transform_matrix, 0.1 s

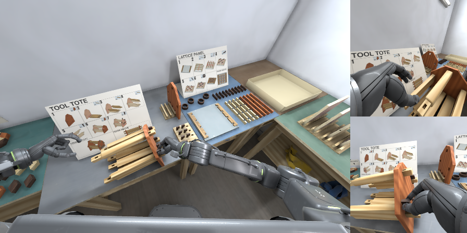R 359 76 144, -20 69 -70, 97 24 -3, 0, tips 12 33 104, 13 47 106, 5 36 60, -8 33 53, -18 32 49. L 332 383 225, 14 -74 -66, -99 -5 -15, 39, tips 13 -13 104, 20 -65 106, 5 -65 105, -8 -34 55, -18 -33 50. Base. Camera 128 3 670, 63 1 -78, 2 -100 0
right matrix: -0.147 0.969 -0.196 0.359 0.683 0.243 0.689 0.076 0.715 -0.032 -0.698 0.144; gripper: 0.000; thumb: 0.012 0.033 0.104; index: 0.013 0.047 0.106; middle: 0.005 0.036 0.060; ring: -0.008 0.033 0.053; little: -0.018 0.032 0.049
left matrix: -0.083 -0.987 0.138 0.332 -0.669 -0.047 -0.742 0.383 0.738 -0.154 -0.657 0.225; gripper: 0.039; thumb: 0.013 -0.013 0.104; index: 0.020 -0.065 0.106; middle: 0.005 -0.065 0.105; ring: -0.008 -0.034 0.055; little: -0.018 -0.033 0.050
base: 0.000 0.000 0.000

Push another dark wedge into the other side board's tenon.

right matrix: -0.153 0.972 -0.178 0.358 0.697 0.234 0.678 0.076 0.700 -0.020 -0.714 0.144; thumb: 0.018 0.064 0.087; index: 0.020 0.016 0.088; middle: 0.005 0.036 0.057; ring: -0.008 0.033 0.051; little: -0.017 0.033 0.047
left matrix: -0.083 -0.987 0.138 0.332 -0.670 -0.047 -0.741 0.383 0.738 -0.154 -0.657 0.225
